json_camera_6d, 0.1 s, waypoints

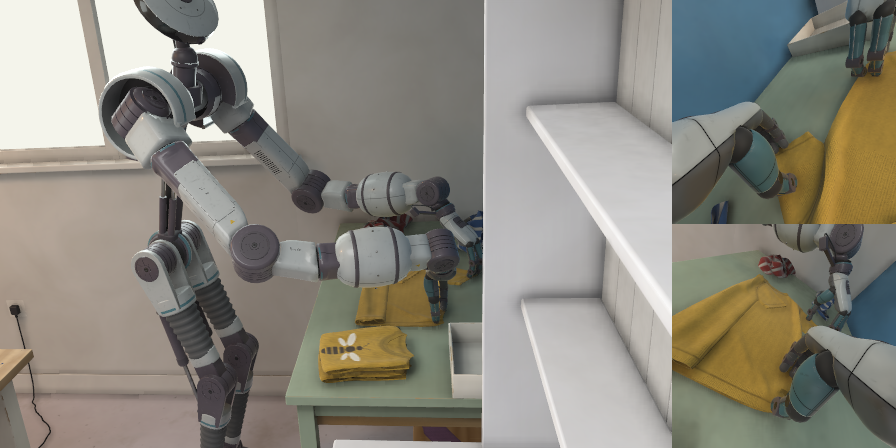R 271 231 1841, 7 94 34, 20 -35 91, 47, tips 22 24 153, 30 92 155, 6 92 154. L 381 135 2079, 6 93 35, -74 -19 64, 47, tips 21 -24 153, 30 -92 155, 6 -92 155. Base. Camera 1685, -7 -93 -35
{"right": {"position": [0.271, 0.231, 1.841], "rotation": [-0.976, -0.005, 0.217, 0.205, -0.351, 0.914], "gripper": 0.047, "thumb": [0.022, 0.024, 0.153], "index": [0.030, 0.092, 0.155], "middle": [0.006, 0.092, 0.154]}, "left": {"position": [0.381, 0.135, 2.079], "rotation": [-0.669, 0.300, -0.680, -0.741, -0.194, 0.643], "gripper": 0.047, "thumb": [0.021, -0.024, 0.153], "index": [0.030, -0.092, 0.155], "middle": [0.006, -0.092, 0.155]}, "base": [0.000, 0.000, 0.000]}

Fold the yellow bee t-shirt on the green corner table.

{"right": {"position": [0.271, 0.236, 1.843], "rotation": [-0.976, -0.006, 0.217, 0.205, -0.355, 0.912], "gripper": 0.048, "thumb": [0.022, 0.025, 0.153], "index": [0.029, 0.092, 0.155], "middle": [0.006, 0.092, 0.154]}, "left": {"position": [0.381, 0.141, 2.081], "rotation": [-0.669, 0.299, -0.680, -0.741, -0.195, 0.643], "gripper": 0.048, "thumb": [0.021, -0.023, 0.154], "index": [0.030, -0.092, 0.155], "middle": [0.006, -0.092, 0.155]}, "base": [0.000, -0.001, 0.000]}
